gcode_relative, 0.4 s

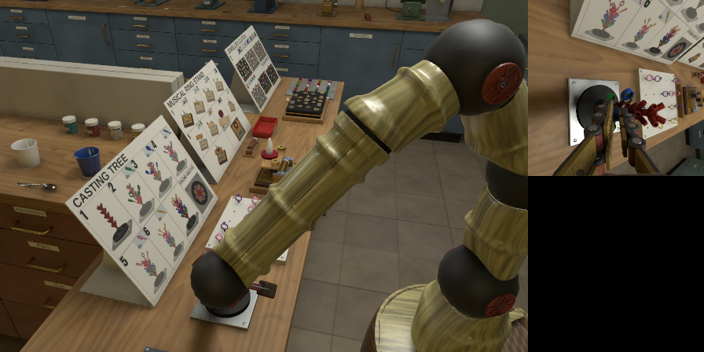R 502 35 957, 25 -63 -73, -1 -76 65, 7. Base. Camera 281 589 1594, 19 -81 -55, -97 -23 0

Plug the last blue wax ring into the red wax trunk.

G91 G1 X0.2 Y1.1 Z0.9 A-0.1 B-0.1 C0.2 S22.1
